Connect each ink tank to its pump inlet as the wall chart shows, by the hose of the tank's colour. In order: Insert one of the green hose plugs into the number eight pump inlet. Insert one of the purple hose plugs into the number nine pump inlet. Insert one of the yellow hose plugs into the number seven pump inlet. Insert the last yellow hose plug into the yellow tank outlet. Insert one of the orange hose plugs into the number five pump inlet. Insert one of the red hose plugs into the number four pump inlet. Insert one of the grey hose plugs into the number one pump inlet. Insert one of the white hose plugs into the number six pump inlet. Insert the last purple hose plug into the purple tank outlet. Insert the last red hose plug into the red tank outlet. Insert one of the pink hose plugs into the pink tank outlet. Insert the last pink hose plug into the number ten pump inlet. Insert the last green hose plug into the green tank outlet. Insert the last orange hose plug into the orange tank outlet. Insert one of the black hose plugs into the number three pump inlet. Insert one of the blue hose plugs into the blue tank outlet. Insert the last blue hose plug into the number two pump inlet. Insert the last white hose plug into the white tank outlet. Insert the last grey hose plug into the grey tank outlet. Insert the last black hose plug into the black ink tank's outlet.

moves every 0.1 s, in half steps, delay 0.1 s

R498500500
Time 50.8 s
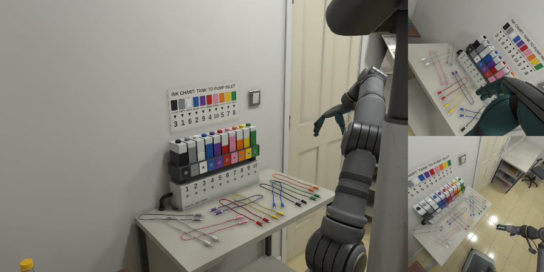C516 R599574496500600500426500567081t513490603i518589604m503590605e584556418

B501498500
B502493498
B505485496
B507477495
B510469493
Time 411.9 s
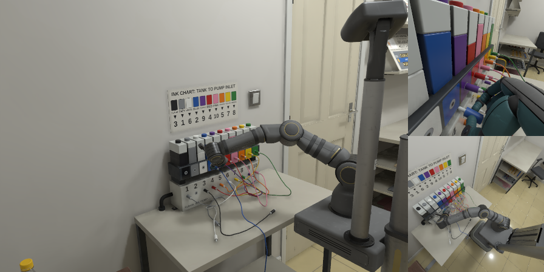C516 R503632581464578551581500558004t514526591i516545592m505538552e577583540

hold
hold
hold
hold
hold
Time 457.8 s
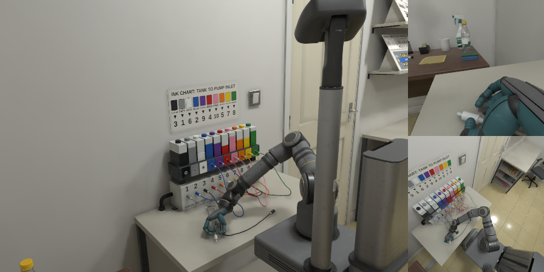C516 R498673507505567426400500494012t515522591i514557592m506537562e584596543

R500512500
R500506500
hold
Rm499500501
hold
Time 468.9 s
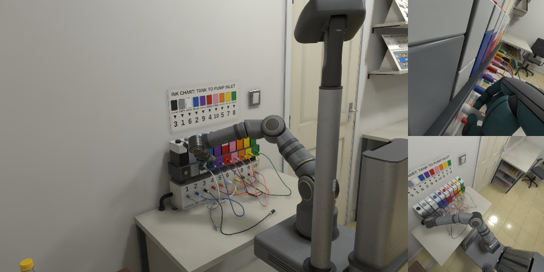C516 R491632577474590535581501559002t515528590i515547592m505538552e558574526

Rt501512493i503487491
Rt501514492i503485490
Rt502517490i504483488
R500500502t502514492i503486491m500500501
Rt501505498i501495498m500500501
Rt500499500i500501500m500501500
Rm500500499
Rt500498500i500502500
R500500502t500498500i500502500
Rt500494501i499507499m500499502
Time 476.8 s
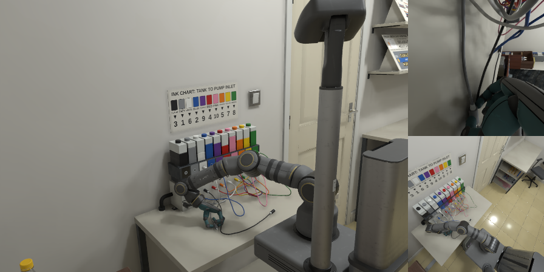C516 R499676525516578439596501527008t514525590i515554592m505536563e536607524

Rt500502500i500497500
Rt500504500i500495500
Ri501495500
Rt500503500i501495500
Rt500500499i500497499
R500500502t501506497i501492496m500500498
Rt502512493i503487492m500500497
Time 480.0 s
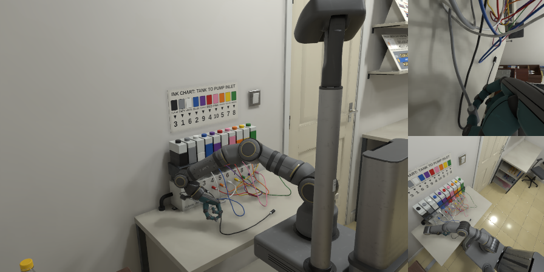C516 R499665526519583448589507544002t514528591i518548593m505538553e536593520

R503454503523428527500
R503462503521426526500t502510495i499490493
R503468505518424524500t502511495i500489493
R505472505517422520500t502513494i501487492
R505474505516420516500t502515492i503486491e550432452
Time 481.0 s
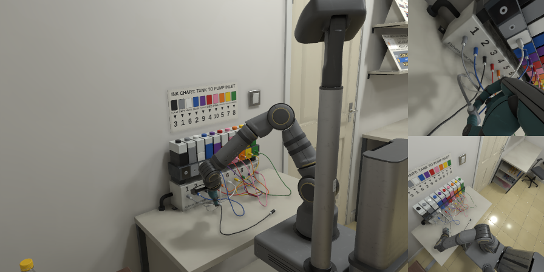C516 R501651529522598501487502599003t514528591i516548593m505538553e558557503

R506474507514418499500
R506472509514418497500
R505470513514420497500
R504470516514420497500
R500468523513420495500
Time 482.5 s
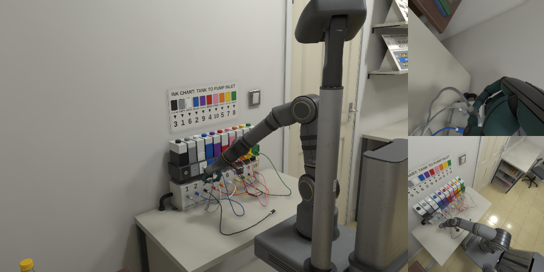C516 R495633547487591539402494482002t513528591i516548592m505538553e576549490

R460486580516436498500
R459492576512450499500
R463500565508468498500
R471502548506482499500
R482500527
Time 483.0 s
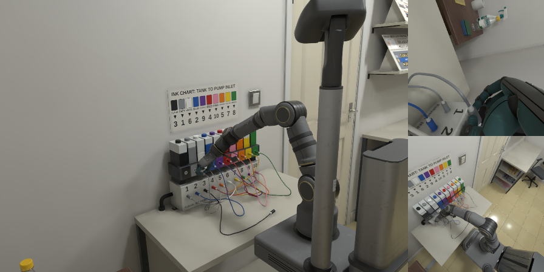C516 R486631563473588539418500443002t513528591i516547592m505538553e568556508

hold
hold
hold
R499500502498508500500t503517490i502484489
R497500505496516499500t504523484i504479482
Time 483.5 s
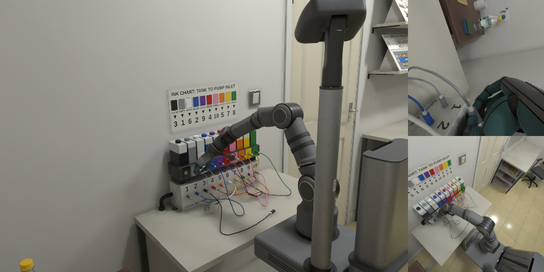C516 R484631565472587540419500442002t513528591i516548593m505538553e566558511

R495498505495520497500t504524483i504478481
R495498505495520497500t505523485i504478482
R492498510497514497500t506518490i503482486m500501499
R491500515t506513494i502485490m500501498
R489500515t506510495i502487492
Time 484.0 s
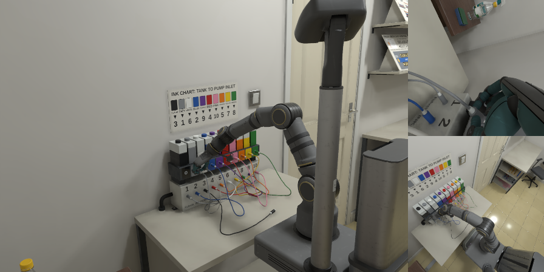C516 R483631567479589540412500453000t510530589i516548593m505538552e565558510

R493500514t506511495m500499500
R496498509m500500501
Rt505513494i502486491m500500501
Rt505516492i503484488
Rt505518490i504482486
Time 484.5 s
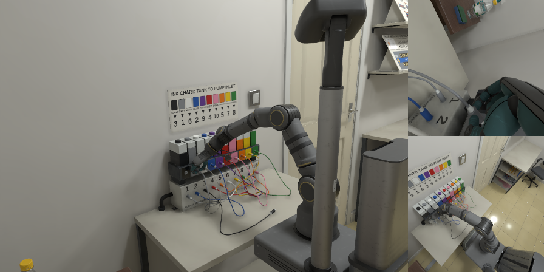C516 R482631568479589540412501453002t512529590i516548593m505538552e563559511

Rt505520488i504480484
Rt506523486i505478481
R504498499t506524485i505477480
R507498494
R506500492
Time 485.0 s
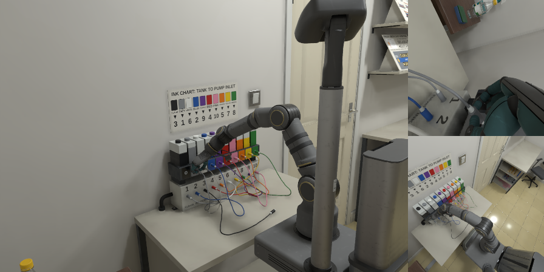C516 R482631568479589540412501453001t511530590i516548593m505538552e563559511

Rt507519488i504480483
Rt507515492i503483487m500500499
Rt506511495i502487491
hold
hold
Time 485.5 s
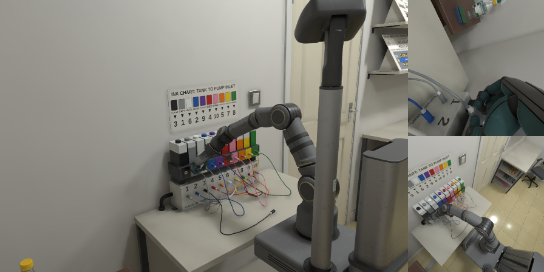C516 R483631567479589540412500453001t511529590i516548593m505538552e564559510

hold
hold
hold
R505502503498502499500
R505506505
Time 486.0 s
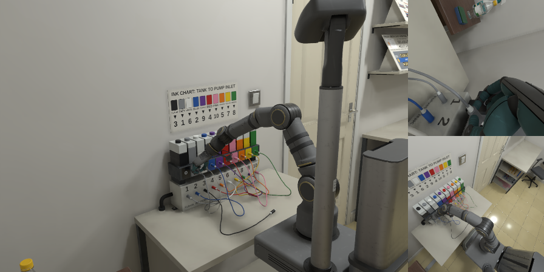C516 R483631567479589540412501453002t512529590i516548593m505538551e564559510

R505506505m500500501
R503504503498500500500
hold
hold
hold
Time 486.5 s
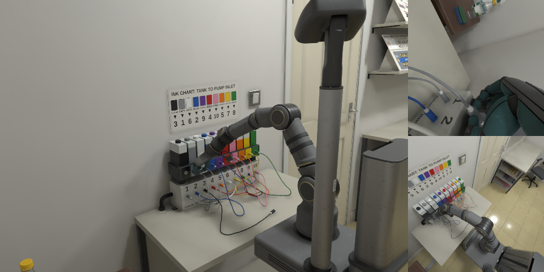C516 R483632568480590539411500454002t512529590i516548593m505538552e564559511

R500498500
R498498500
R497498503
R495498505
R496498507
R496498507
hold
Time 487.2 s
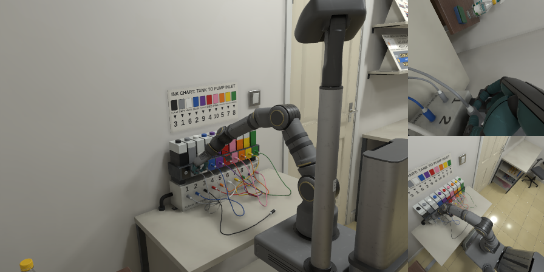C516 R483632568480590539411500454002t512529590i516548593m505538552e563560511

hold
Rt504512495
hold
hold
R497496505
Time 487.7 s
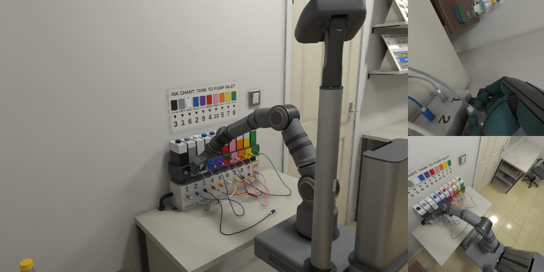C516 R482632569480590539411500454002t512529590i516548593m505538552e563560512

R496494507
R493494512t504513494i502486490
R493496514t504516492i503484488
Rt504518490i503482486
Rt504521488i504480484
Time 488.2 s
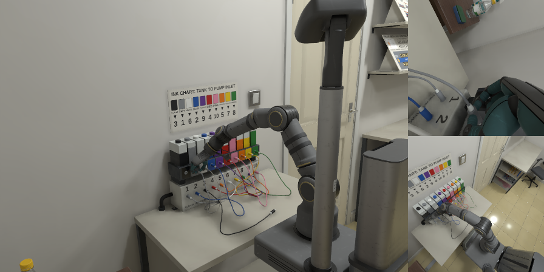C516 R481632569480590538412500453003t514528591i516548593m505538552e562561513

Rt504523486i505478481
Rt504524484i505477479
hold
hold
R501498512i505477479
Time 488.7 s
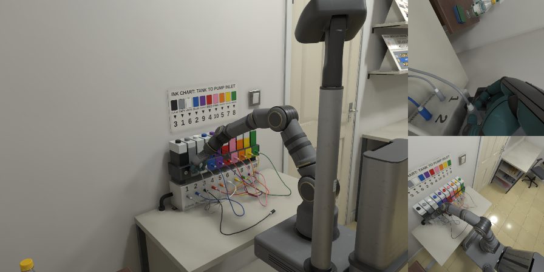C516 R481632570480590538412500453002t514528590i516548593m505538552e562561513

R501498514
R500498518
R499496521
R497496521
R495496522
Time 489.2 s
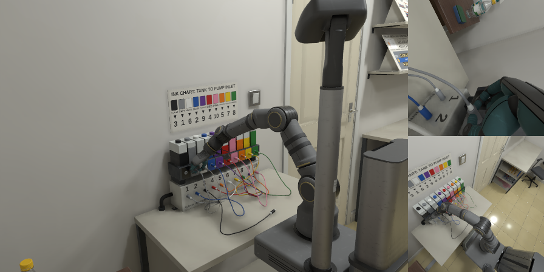C516 R481632570480590538412500453002t514529590i516548593m505538552e562561513

R497498519
hold
hold
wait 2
R503498505
R507498496
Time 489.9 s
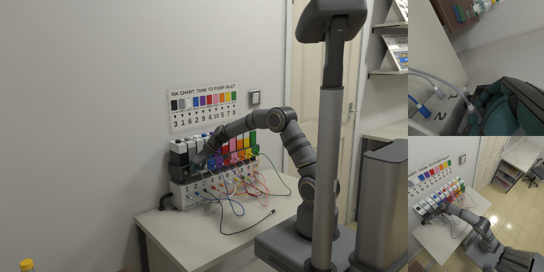C516 R480632571480590538412500453002t514529590i516548593m505538552e561562514

hold
R504498499
hold
R500496502
hold
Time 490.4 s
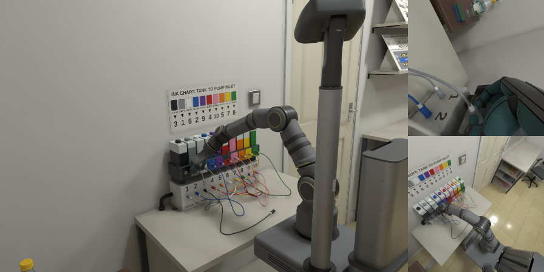C516 R481632571480590539411500454002t512529590i516548593m505538552e562561513

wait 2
Rt503513493i502486491
Rt499500500i500499500
Rt500499500i500501500
Rt500498500i499502500
Rt501498499i500502499
Rt500497499i500502499
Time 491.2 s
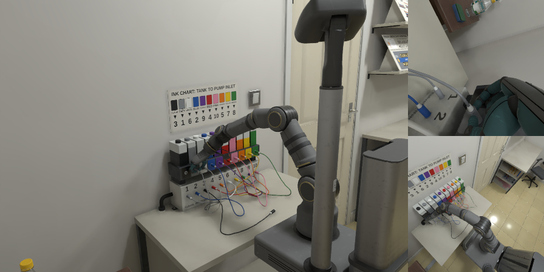C516 R481631571480590539411500454004t512527591i516550594m505538552e562561513

Rt500492501i499509499m500499504
R502500500t501495501i499507499m500499505
Rt502498500i499504499m500500505
Rm500500505
Rt501501500m500500505
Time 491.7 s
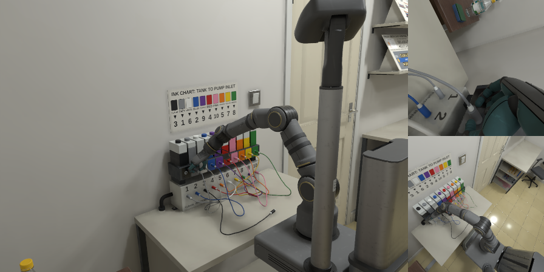C516 R481631571480590539411500454014t513521591i515557592m505537557e562561513

Rm500499504
R505486495
R514462482
R534450463497494497500
R562454441490484494500
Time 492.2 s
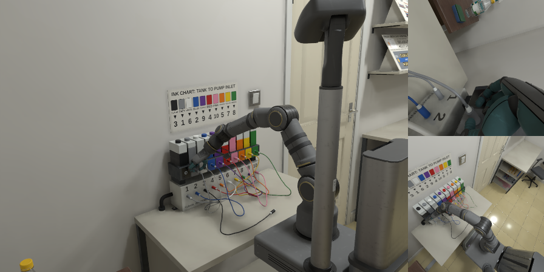C516 R482629570480590539411500454012t514522591i515557592m505536562e563560512

R587476427483470488500
R604500420478460485500
R612518420474454480500
R613528422473450476500
R614532428472448472500
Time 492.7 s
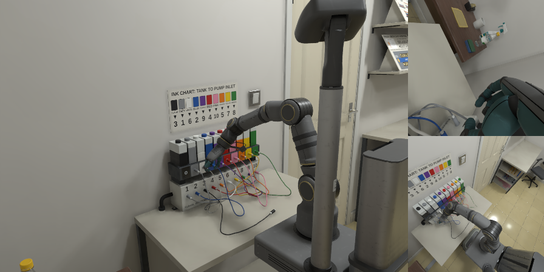C516 R500625554481595524424501435012t514522591i515557592m505536562e572553503

R614536435474444469500
R610540446475440465500
R605544459478434460500
R596548480481430455500
R588550499485428450500
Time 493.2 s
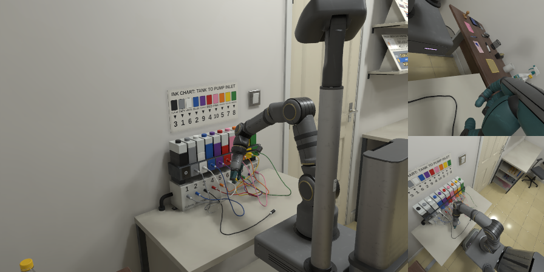C516 R523632540496600503454501411012t514522591i515557592m505536562e573553504

R578552514491428449500
R571552521497426447500e447538536
R566554527503426448500
R563556528510424448500
R562560526515424451500
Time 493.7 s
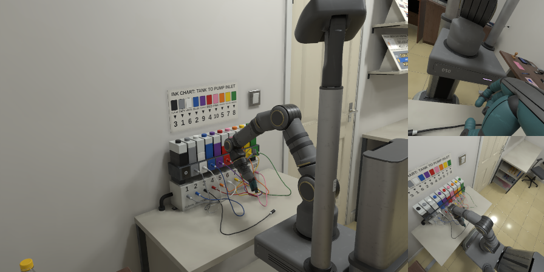C516 R544645541536593505513501401012t514522591i515557592m505536562e563561513

R563566521519426452500
R558572517522430457500
R553580514524438465500
R539582509521452476500
R526576506513470486500
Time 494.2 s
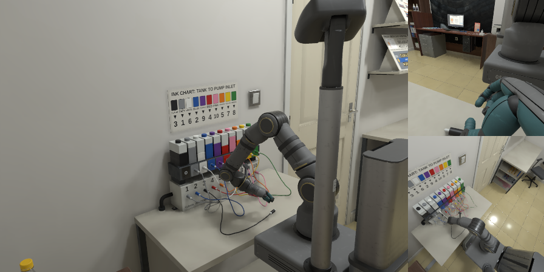C516 R557657546553576539559500419012t514522591i515557592m505536562e553567514

R513558503506484492500
hold
hold
hold
hold
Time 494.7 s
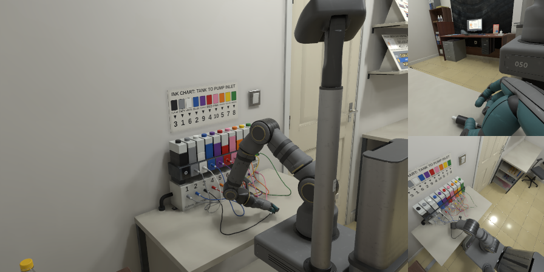C516 R561670548551567554573499432012t514522591i515557592m505536562e547573516

R506508507502498501500
R511518512504496501500
R512524514
R509522510
R506518507
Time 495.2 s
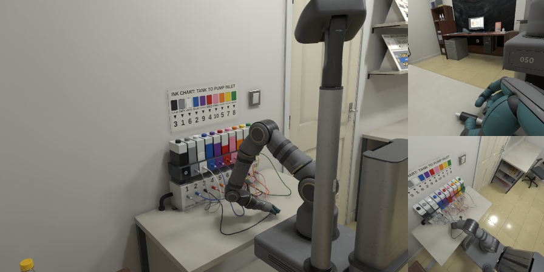C516 R562673549550566556574501433012t514522591i515557592m505536562e547574517

R503516505
R502512501
hold
hold
hold
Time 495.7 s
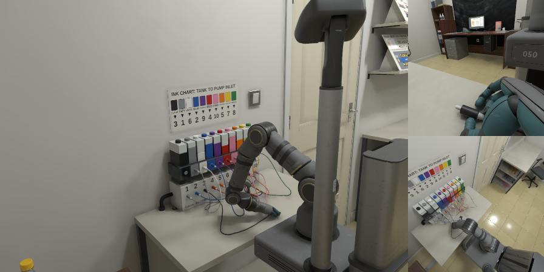C516 R563676550550566556574501433012t514522591i515557592m505536562e546577518

Rt500502500i500498500
Rt500505500i500495500
Ri500495500
Ri500495500
Ri500495500
Rt500496500i501495500
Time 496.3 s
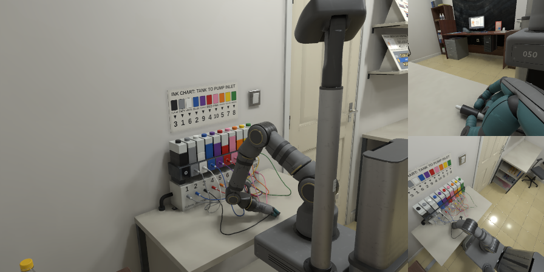C516 R563676550550566556574501433006t514526591i515552592m505536562e546577518

Ri501495500
Rt500501499i500497499
Rt501509497i501493496m500500498
Rt501515494i502489493m500500497
Rt502515493i503488492
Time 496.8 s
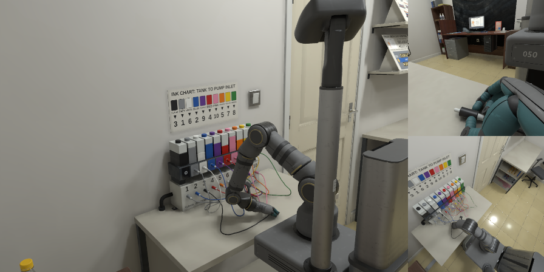C516 R563676550550566556574501433004t514525590i515547592m506536562e546577518

Rt502515493m500500497
Rt501513494i502488493m500500497
Rt501509496i502492495
Rt501507497i502494496m500500497
Ri501493496
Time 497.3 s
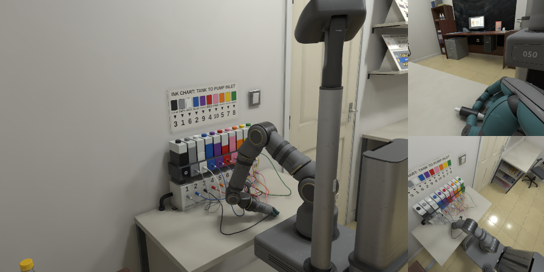C516 R563676550550566556574501433003t515527591i516547592m506537557e546577518

Rm500500498
Rm500500498
hold
hold
R496476499498508500500t501508496i502492495m500501499
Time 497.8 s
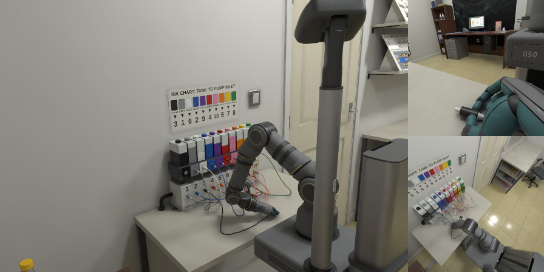C516 R563676550550566556574501433003t515527591i516547592m506537554e546577518

R487450497496522501500t501512495i502489494
R476426494493544504500t501512494i502488493
R467420492492566508500t501514493i501487492
R458424490493580512500t502516492i502485490
R456430488495588512500t503518490i504484488
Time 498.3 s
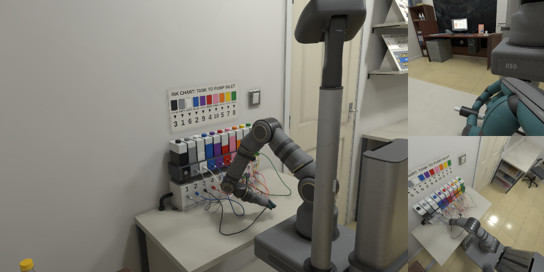C516 R561667549557568545562500422003t514527591i516547592m506538553e550572518

R454436489495592514500t503519488i504482486
R454442489497592513500t503521486i504480484
R454446489499592513500t503522486i505480484
R456450488501594512500
R456450488503594512500
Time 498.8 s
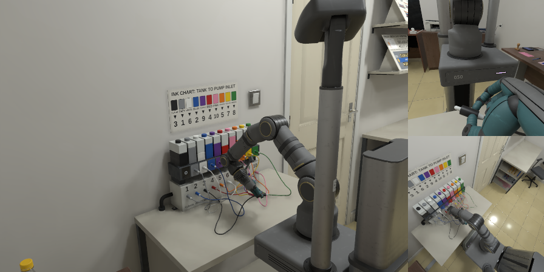C516 R550652544565576500499501400002t514528590i516547592m506538553e557571522

R456452488502594510500
R453454487504594507500
R451456487504596507500
R450456488503596505500
R448456488503594503500
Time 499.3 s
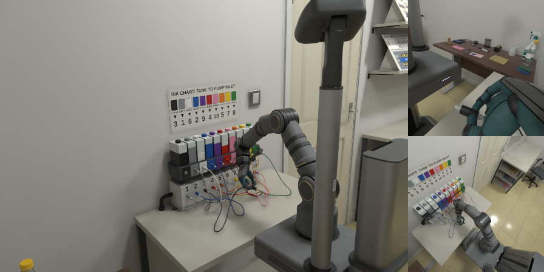C516 R538641540541581459428501430002t514528591i515547592m506538553e566564519

R446458489502594501500
R444460489502594501500
R442464490500596500500
R442468492498596500500
R441472496496596501500
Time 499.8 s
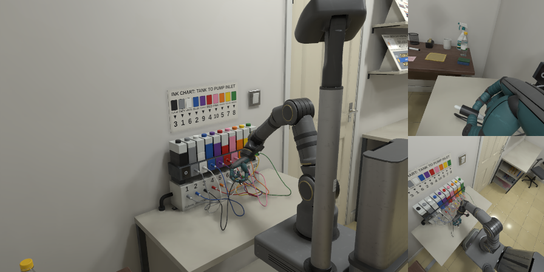C516 R524631536503583444400500495002t514528591i515547592m506538553e574553505

R442476498497594503500
R442480500495594503500
R443484502497596503500
R446490505497596503500
R448494507497594503500
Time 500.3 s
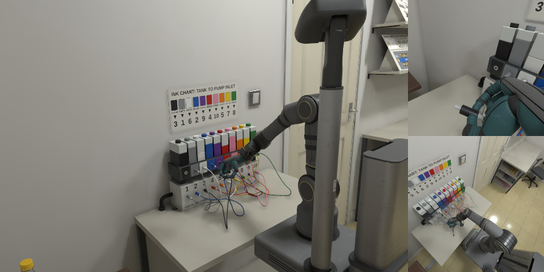C516 R510626536463581454422500563002t514528591i515547592m506538553e581548485

R457498509497584503500
R463500509499574502500
R464502511501570504500
R460504514500576502500
R455506517500586502500
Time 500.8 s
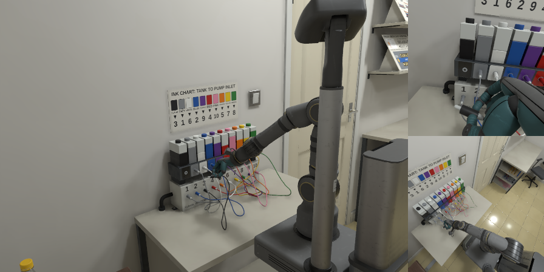C516 R500625538442579481469501595002t514528591i515547592m506538553e584548477

R451510520500592500500
R447512526500594502500
R442514531502594501500
R441518537502592501500
R439520546502584500500
